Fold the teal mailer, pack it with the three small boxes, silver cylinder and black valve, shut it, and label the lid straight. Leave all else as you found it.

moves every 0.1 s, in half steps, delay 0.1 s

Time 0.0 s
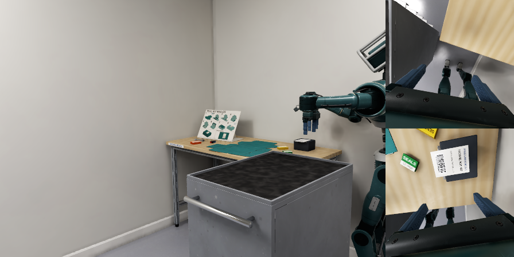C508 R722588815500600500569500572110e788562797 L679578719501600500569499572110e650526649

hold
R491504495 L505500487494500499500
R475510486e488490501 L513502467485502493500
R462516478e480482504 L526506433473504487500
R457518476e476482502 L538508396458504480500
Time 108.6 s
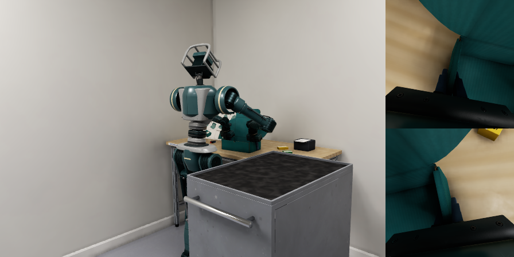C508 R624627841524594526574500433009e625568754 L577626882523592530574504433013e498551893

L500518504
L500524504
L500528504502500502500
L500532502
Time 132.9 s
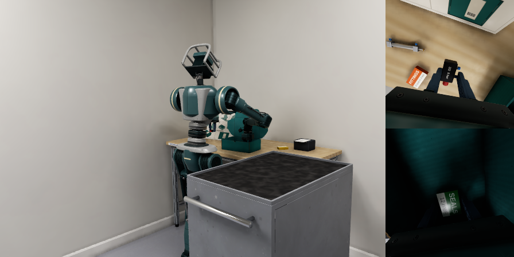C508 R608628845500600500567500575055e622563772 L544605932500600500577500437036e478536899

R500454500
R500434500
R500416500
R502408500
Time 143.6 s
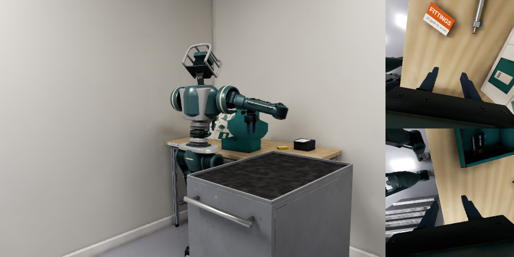C508 R609588798502600502567497574055e641545731 L540602923497600497566504575053e473538897

B529473534
B529473533
B524477528
B516485519
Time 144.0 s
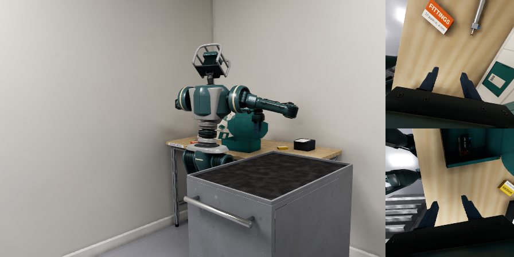C508 R621588808502600502560497580055e656545742 L543602926497600496559504581053e476538895

B507494509
hold
hold
hold
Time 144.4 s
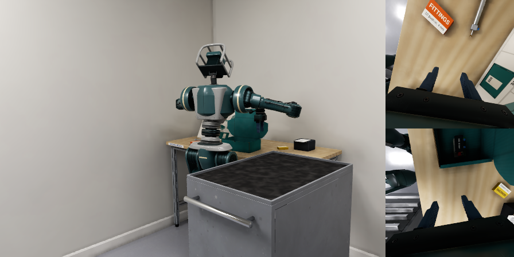C508 R624588811502600502558497581055e663545747 L542602927497600496557504582053e478538894

hold
hold
hold
L493492509502500502500
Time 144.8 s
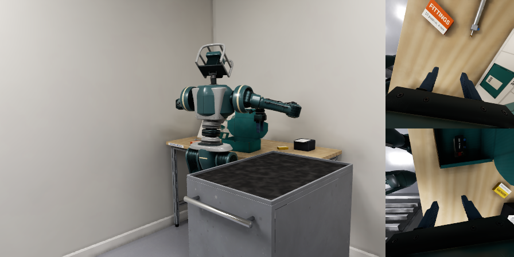C508 R624588811502600502558497581055e663545747 L542602927497600496557504582053e478538894

L486482521504500504500
L472470541507500505500
L458466558509500507500
L445474576511502511500
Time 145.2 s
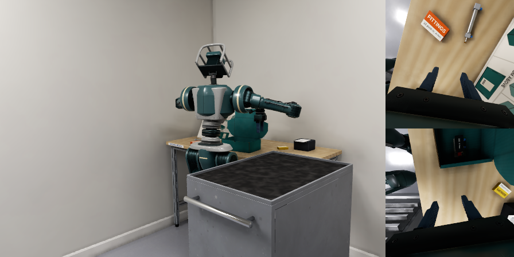C508 R624588811502600502558497581055e663545747 L537596935494600501557503582053e477535894

L440490586511502513500
L444508582511500511500
L451522571511500511500
L465524552509502509500
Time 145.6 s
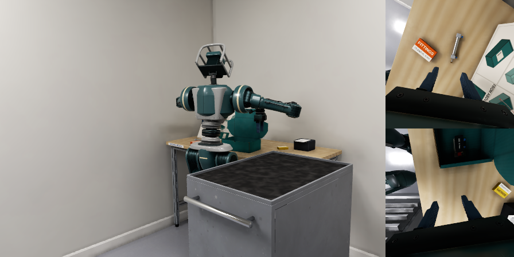C508 R624588811502600502558497581055e663545747 L525597952485599509557501582053e480535895

L477520532507502505500
L491512515
L496506504
hold
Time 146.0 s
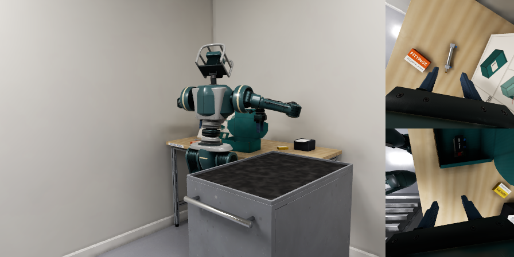C508 R624588811502600502558497581055e663545747 L522600957483598512558500582053e481536895

L500500500
L500502500
L498514502
L496532504
L493558507
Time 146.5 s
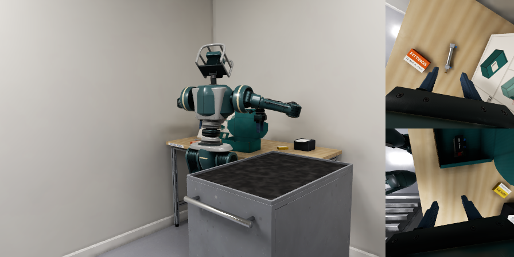C508 R624588811502600502558497581055e663545747 L522601957483598512558500582053e481536895

L487580509
L485588512
L485584512
L489572509
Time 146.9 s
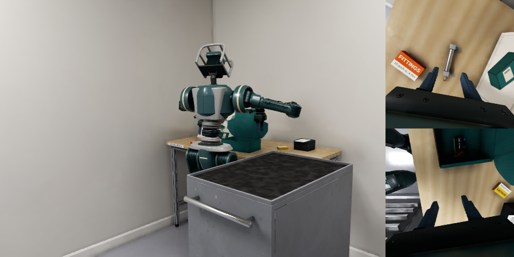C508 R624588811502600502558497581055e663545747 L519618959483598512558500582053e487544894

L491556507
L494536505
L496518502
L498508500
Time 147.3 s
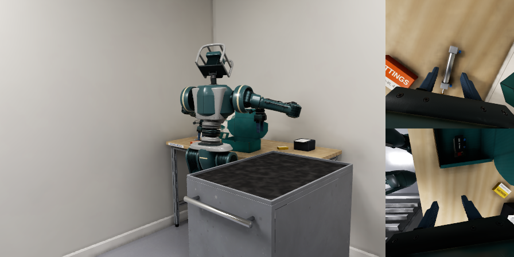C508 R624588811502600502558497581055e663545747 L517629960483598512558500581053e491549893

hold
L502500500
L502498500500500500460
L500498500500500500460
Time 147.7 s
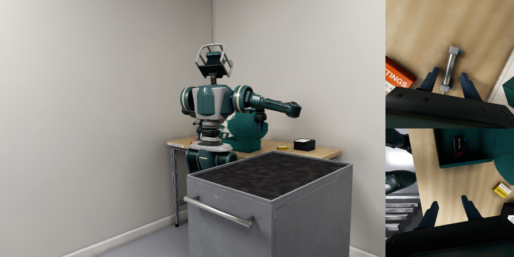C508 R624588811502600502558497581055e663545747 L517629960483598512558500581053e491549893

L500500500500500500460
hold
hold
hold
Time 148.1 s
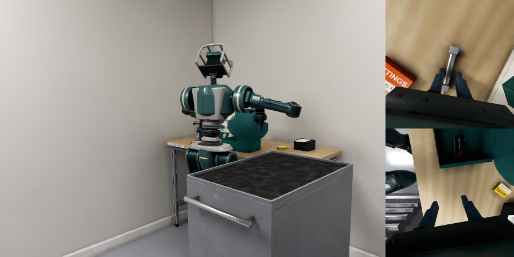C508 R624588811502600502558497581055e663545747 L517629960483598512558500581023e491549893

hold
L500500500500500500494
L500500500500500500494
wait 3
L500498500
L500490500
L500476500
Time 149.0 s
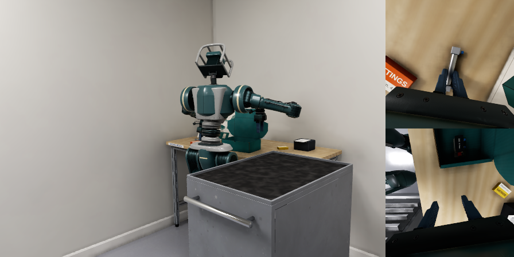C508 R624588811502600502558497581055e663545747 L517629960483598512558500581014e491549893

L502454500
L504436498
L508418495
L507412491
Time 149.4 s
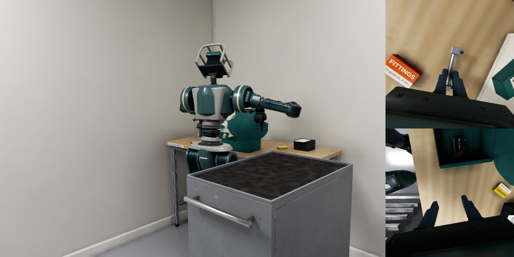C508 R624588811502600502558497581055e663545747 L518618960483598512558500581014e486544894

L507426493
L506450495
L504476498
hold
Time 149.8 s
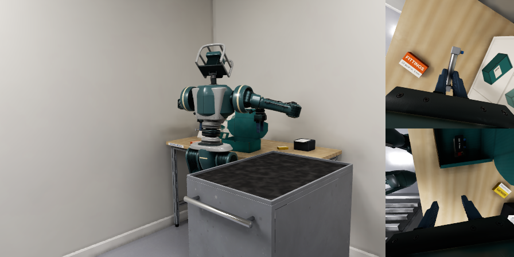C508 R624588811502600502558497581055e663545747 L520604959483598512558500581014e482537895

hold
hold
hold
L504504483502506500500
L510508463502512500500
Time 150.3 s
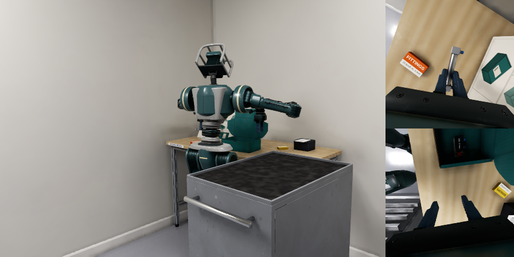C508 R624588811502600502558497581055e663545747 L520604958483598512558500581014e482537895

L517514432502524500500
L527516409500536502500
L535516392500544502500
L545512385500550502500
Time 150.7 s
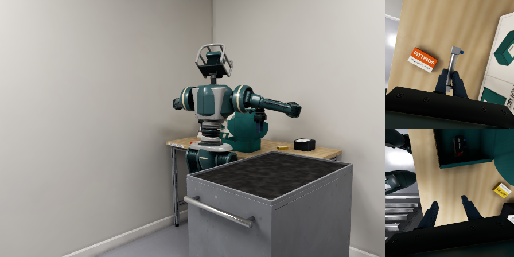C508 R624588811502600502558497581055e663545747 L525608940486597518577499564014e470538891

L553508384500556502500
L561500387500558502500
L570494391498560502500e515498507
L578490396498560500500
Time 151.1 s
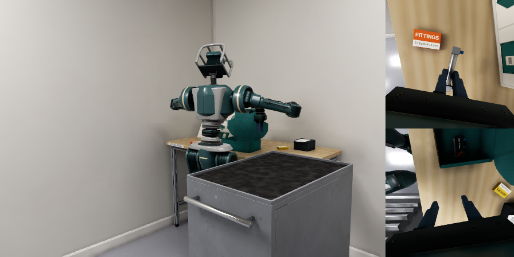C508 R624588811502600502558497581055e663545747 L538608915494597522596500527014e469538891

L587486401498558500500
L589484405498556502500
L593484408500554502500
L596486410500552500500
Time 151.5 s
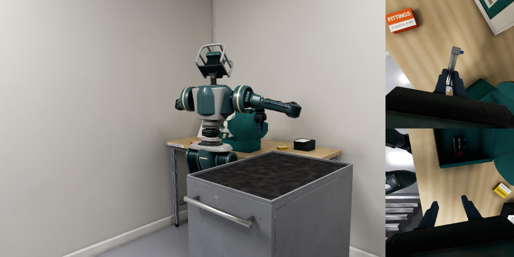C508 R624588811502600502558497581055e663545747 L554605897501597523600501491014e477539893

L596488412498548500500
L598490414498544500500
L600492414498540500500
L600494414498538500500
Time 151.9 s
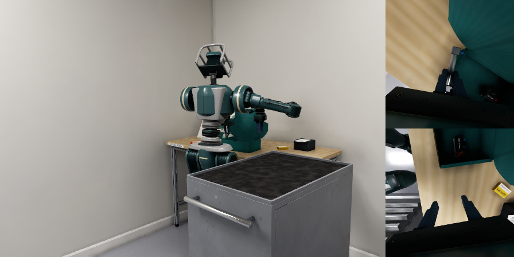C508 R624588811502600502558497581055e663545747 L577603876509598520589501454014e503542895

L594496418498536498500
L585498425500532498500
L565500443500524498500
L542500462500514500500
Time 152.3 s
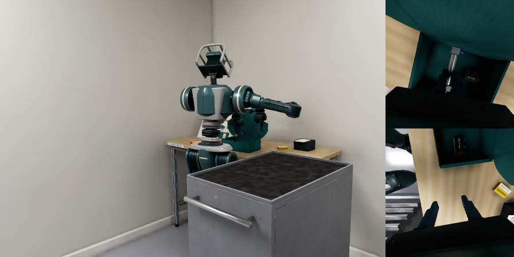C508 R624588811502600502558497581055e663545747 L593602861513598517577501436014e519543891

L518500482498506500500
hold
hold
L500500500
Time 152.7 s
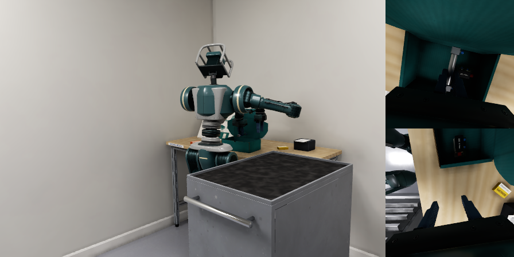C508 R624588811502600502558497581055e663545747 L597602858514598516574500433014e525543889

hold
L500506500
L500518500
L500540500
L502564500
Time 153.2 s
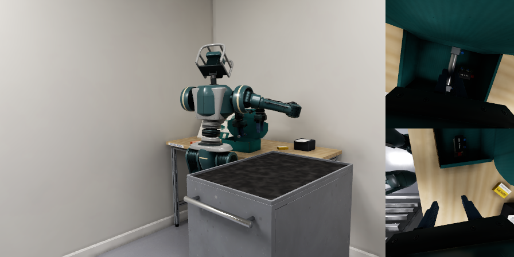C508 R624588811502600502558497581055e663545747 L597607858514598516575500433014e525545888

L502582500
L502584500
L500574500
L500556500
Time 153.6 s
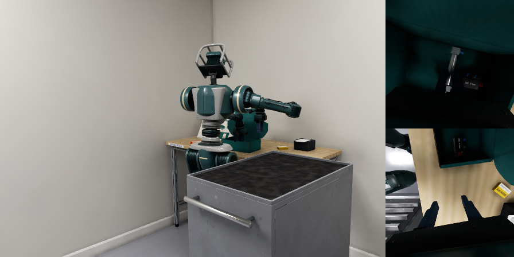C508 R624588811502600502558497581055e663545747 L597622858513598516575500433014e526551886

L500536500
L500520500
L500510500
hold
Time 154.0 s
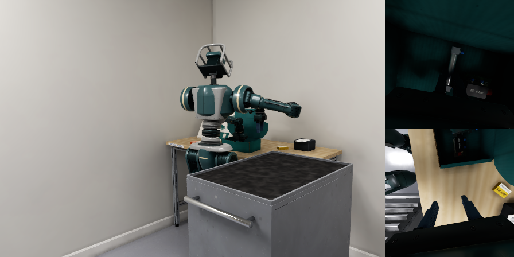C508 R624588811502600502558497581055e663545747 L597628858514598516574500433014e526555884

L500506500500500500512
hold
hold
L500500500
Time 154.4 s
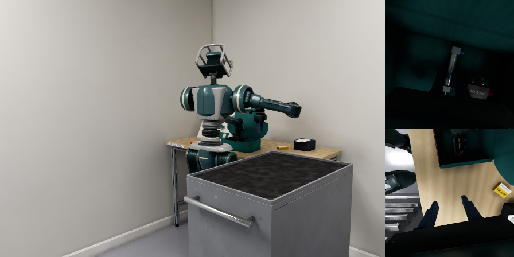C508 R624588811502600502558497581055e663545747 L597629858514598516574500433026e526556884

hold
hold
L500494500
L500484500
L500464500
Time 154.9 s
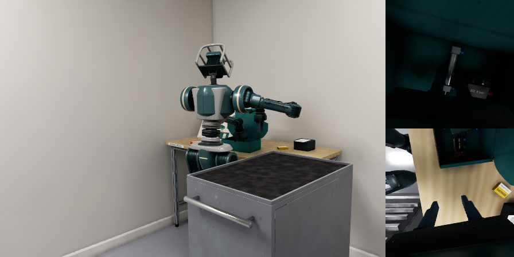C508 R624588811502600502558497581055e663545747 L597628858514598516574500433026e526556884

L500444500
L500424500
L500410498
L500414500
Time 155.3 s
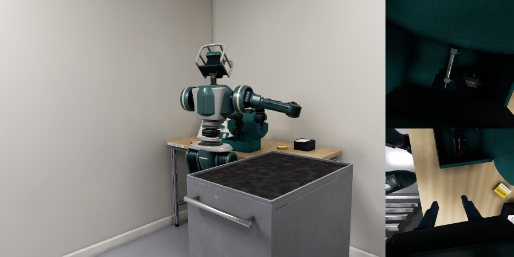C508 R624588811502600502558497581055e663545747 L597615857514598516574500433026e525550886

L500434500500500500500
R510502499500498500515 L500460500
R526506499500494500500 L500482500
R554514499500488498500
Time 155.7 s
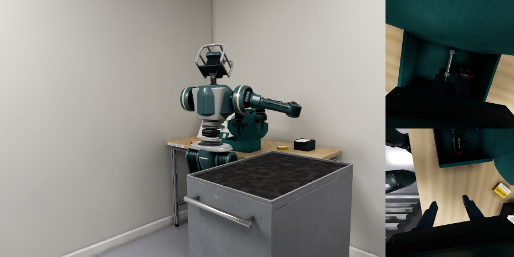C508 R626588811502600502557497582065e663545746 L597603858514598516574500433026e526543889

R586522499500480498500
R611530505500474498500
R620536514500468498500
R618538531500462496500
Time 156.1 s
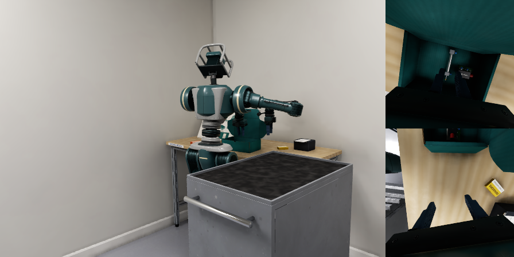C508 R648594811502600502541497591070e663542737 L597603857514598516574500433026e526543889

R611536549500456498500
R598528573498454498500
R582520594498454500500
R561508608498456500500e497508613
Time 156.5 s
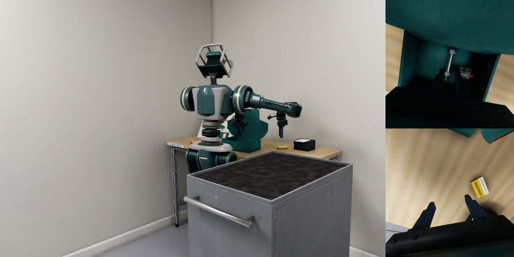C508 R669601825501600501510499600070e663545750 L597603857514598516574500433026e526543889

R543496612498460500500
R526488600500468500500
R513488573500480500500
R506490542500488500500
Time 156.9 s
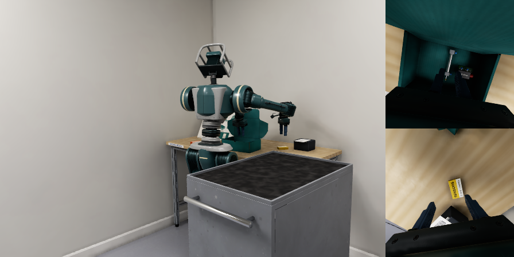C508 R676600843500600500488500599070e662545768 L597603858514598516574500433026e526543889

R500496518
R499498506
hold
hold
hold
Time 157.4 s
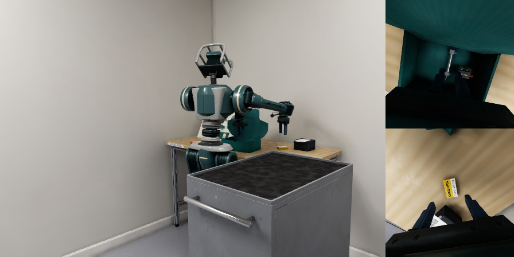C508 R676599847500600500484500599070e660544774 L597603857514598516574500433026e526543889

hold
L498500500
hold
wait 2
R500516500
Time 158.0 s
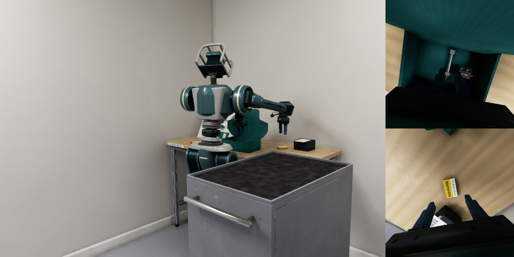C508 R676599847500600500485500599070e660544774 L597603857514598516574500433026e525543889

R500534502500502500500
R500560502
R500580504
R500590502500502500500
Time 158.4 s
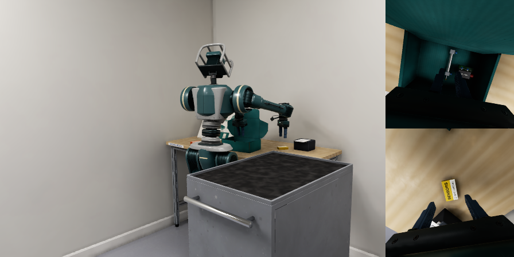C508 R676610847499600500485500599070e658549775 L597603857514598516574500433026e525543889

R500588502
R500574502
R500556500502500498500
R500534500
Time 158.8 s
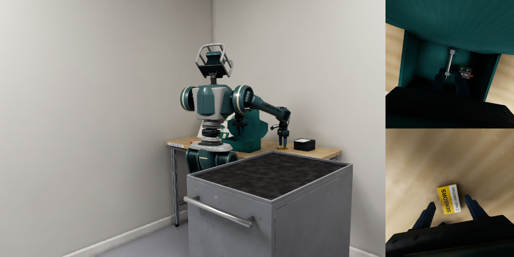C508 R676625847499600499486500599070e655555777 L597603857514598516574500433026e525543889

R500520500
hold
hold
R500500500
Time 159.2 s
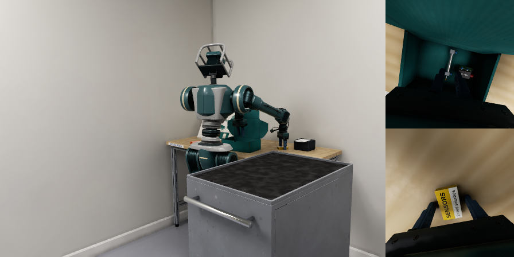C508 R676629847500600500486500599070e654557778 L597603857514598516574500433026e525543889

R500500500500500500467
hold
hold
hold
hold
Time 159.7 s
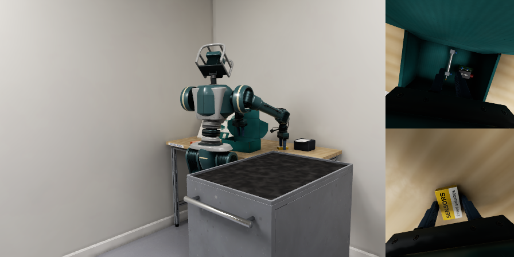C508 R676629847500600500486500599050e654557778 L597603857514598516574500433026e525543889

hold
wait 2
R500494500500500500490
R500484500
R500466500
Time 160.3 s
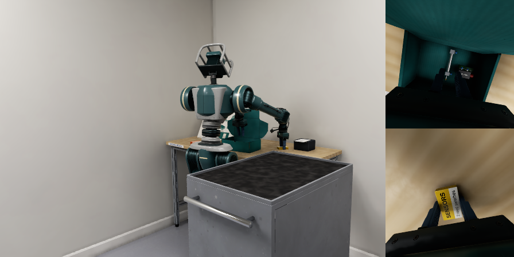C508 R676629847500600500486500599044e654557778 L597603857514598516574500433026e525543889

R500446500e517472490
R502426500
R502412498
R500418498
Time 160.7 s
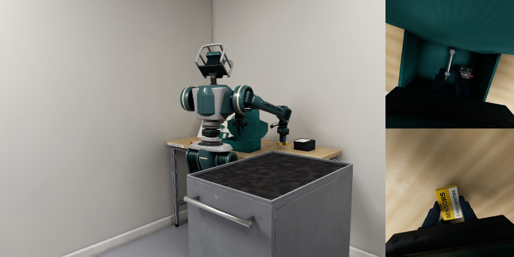C508 R677618848501600500486500599043e657552776 L597603857514598516574500433026e525543889

R500438498
R500464500
R500484502
hold
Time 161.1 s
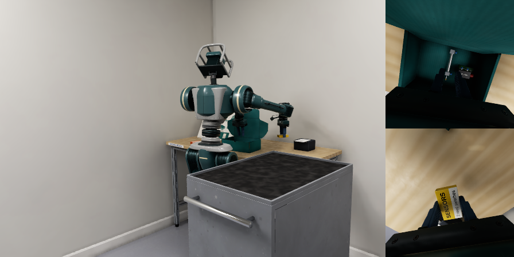C508 R677604847500600500486500599043e659546774 L597603857514598516574500433026e525543889

hold
hold
L486500505500492498540
L469498513498480498540
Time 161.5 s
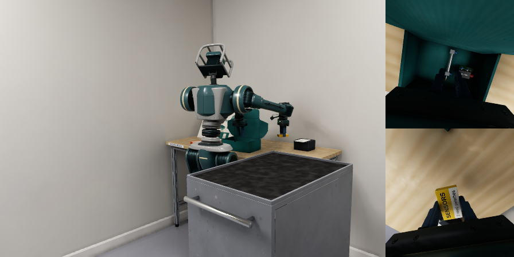C508 R677604847500600500486500599043e659546775 L597603858514598516575500434026e525543889

L444496524498464498540
L423494532496450496540
L411494539495440494533
L406494548496436496500
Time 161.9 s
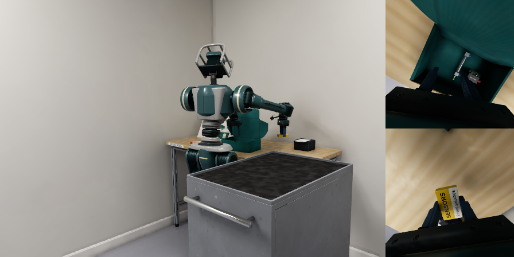C508 R677604847500600500486500599043e659546775 L584602863512598517591496458058e515543892

L409496551494434497500
L411496555494434497500
L415496559496434496500
L418498560496434496500
